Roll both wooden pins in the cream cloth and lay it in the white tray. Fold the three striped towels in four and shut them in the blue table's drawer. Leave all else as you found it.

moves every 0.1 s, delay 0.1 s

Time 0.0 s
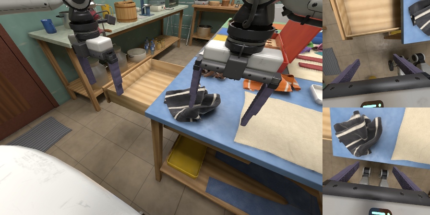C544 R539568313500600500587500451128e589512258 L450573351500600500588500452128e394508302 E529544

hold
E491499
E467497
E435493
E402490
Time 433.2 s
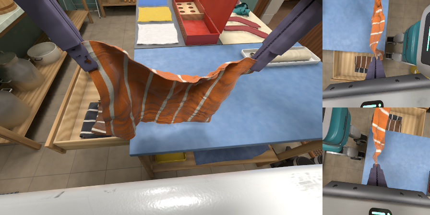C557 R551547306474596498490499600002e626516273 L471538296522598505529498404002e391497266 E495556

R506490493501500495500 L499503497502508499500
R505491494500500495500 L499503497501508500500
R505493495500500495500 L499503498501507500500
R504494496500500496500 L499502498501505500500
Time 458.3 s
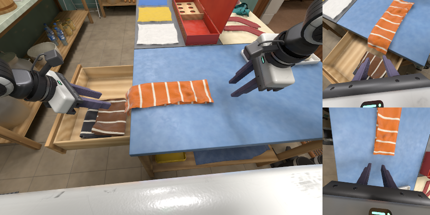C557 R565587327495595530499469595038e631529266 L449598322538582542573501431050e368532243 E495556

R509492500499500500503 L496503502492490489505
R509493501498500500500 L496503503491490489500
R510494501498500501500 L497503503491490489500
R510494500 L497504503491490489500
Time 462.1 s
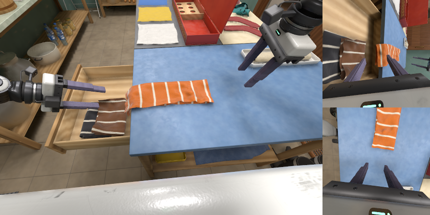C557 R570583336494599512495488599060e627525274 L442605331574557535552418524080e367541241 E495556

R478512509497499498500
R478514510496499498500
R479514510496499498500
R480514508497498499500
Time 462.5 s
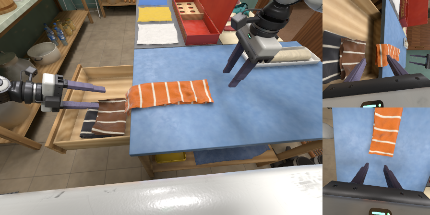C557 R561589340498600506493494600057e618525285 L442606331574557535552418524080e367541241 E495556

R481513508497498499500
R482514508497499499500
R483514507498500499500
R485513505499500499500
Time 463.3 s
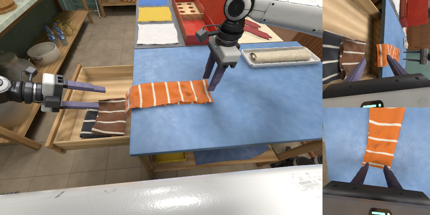C557 R548600345500600500491500600057e606528296 L442605331574557535552418524080e368541241 E495556

R494514501e496502503 Le500497502
R495514501 L500500500
R496515501
R496514500
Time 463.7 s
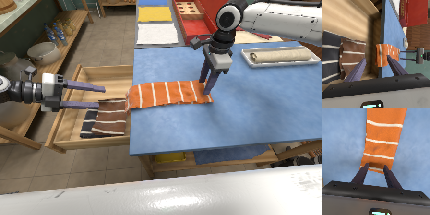C557 R546607345500600500491500600057e603531298 L442605331574557535552418524080e367540241 E495556

R497511500
R498509501
R499506501
R500505500
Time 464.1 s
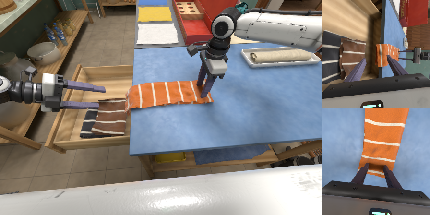C557 R545611345500600500491500600057e602533298 L442605331574557535552418524080e368540241 E495556

R500504500500500500497
R500503500500500500509
R500502500
R500502500
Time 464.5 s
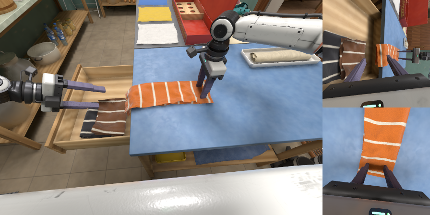C557 R545612345500600500491500600054e602533299 L442605331574557535552418524080e368540242 E495556

hold
hold
R501502500
R502502500
R504502500
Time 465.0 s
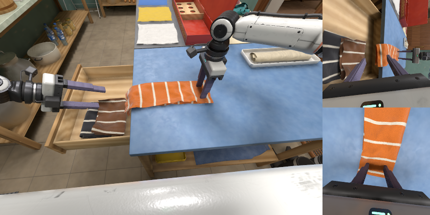C557 R545612346500600500491500600056e602533298 L442605331574557535552418524080e368540242 E495556

R505502500
R507502500
R507502500
R507502501
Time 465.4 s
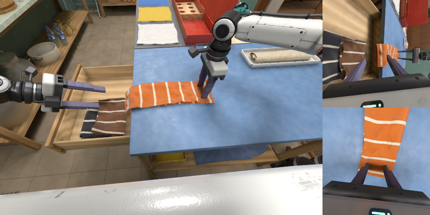C557 R546612346500600500491500600056e603534298 L442605331574557535552418524080e368540242 E495556

R507502501
R506502500
R505502500
hold
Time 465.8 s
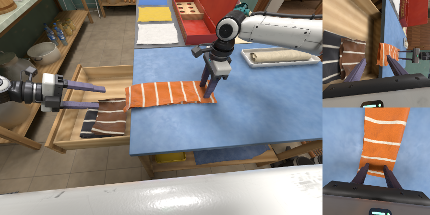C557 R549612346500600500491500600056e605534297 L442605331574557535552418524080e368540242 E495556

hold
hold
L502502501
L505503502
L507505502
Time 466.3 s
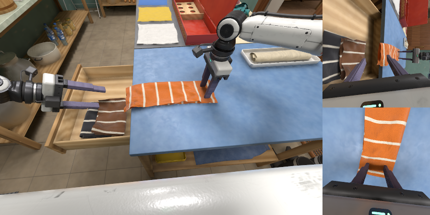C557 R549612346500600500491500600056e605534297 L442606331574557534552418524080e368540242 E495556

L508506502
L509507502
L510508502500499500503
L510508502
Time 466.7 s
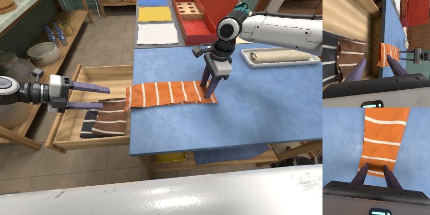C557 R549612346500600500491500600056e605534297 L446609332574557535552418524080e369541245 E495556

L511508503500500500500
L511508503
L511508503
L512507503
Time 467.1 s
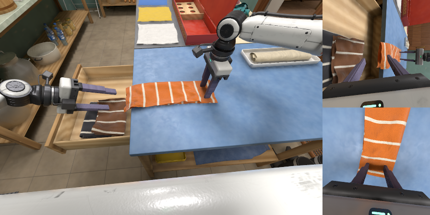C557 R549612346500600500491500600056e605534297 L450612333574557535552418524083e370543248 E495556

L513506504
L512506504
L511505503
L510503503
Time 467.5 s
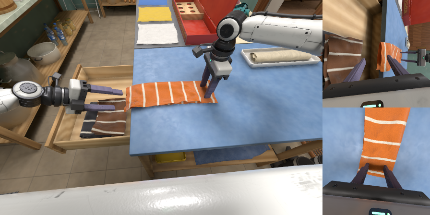C557 R549612346500600500491500600056e605534297 L456615334574557535552418524083e372544252 E495556

L511502503
L511502504
L511501504
L512500505
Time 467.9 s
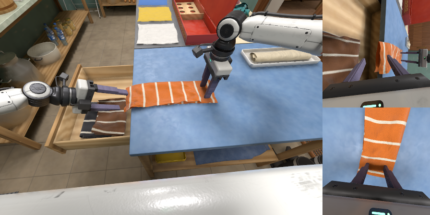C557 R549612346500600500491500600056e605534297 L461616336574557535552418524083e374545256 E495556

L512500505
L512500506e506498511
L512500506e507495513
L512500506e507497512
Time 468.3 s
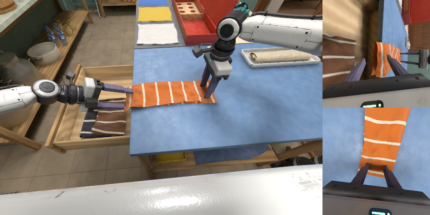C557 R549612346500600500491500600056e605534297 L466616338574557535552418524083e376545260 E495556

L511500506e506500509
L509501505
L508501504
L506501503
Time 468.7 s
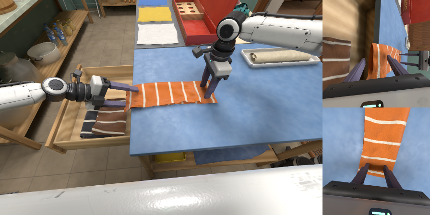C557 R549613346500600500491500600056e605534297 L471616341574557535552418524083e379545264 E495556

L503500502
L501499501
L500498500500500500497
L500497500
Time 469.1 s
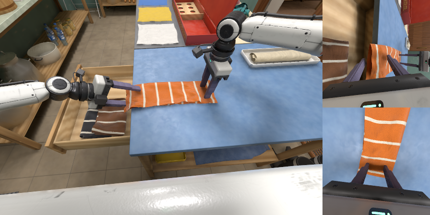C557 R549613346500600500491500600056e605534297 L472616342574557535552418524083e380545265 E495556

L500496500500500500495
L500495499
L499494499
L499493500
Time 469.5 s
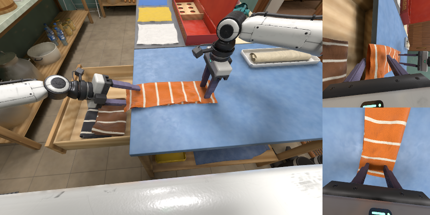C557 R549613346500600500491500600056e605534297 L472615341574557535552418524078e379544265 E495556

L499493500499500500496
L499493500
L499493500
L499494500
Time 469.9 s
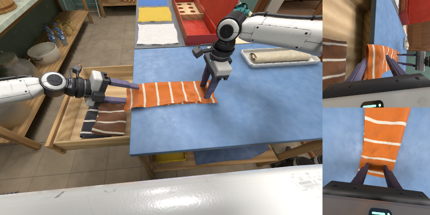C557 R549613346500600500491500600056e605534297 L472611341574557535552418525074e378541264 E495556

L499495500500500500496
L500496500
L500497500
hold
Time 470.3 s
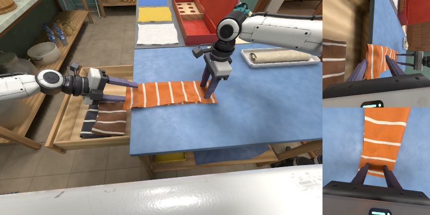C557 R549613346500600500491500600056e605534297 L471609341574557535552418525070e378540264 E495556

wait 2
L500500500500500500496
L500499500500500500493
L500498500
L499498500
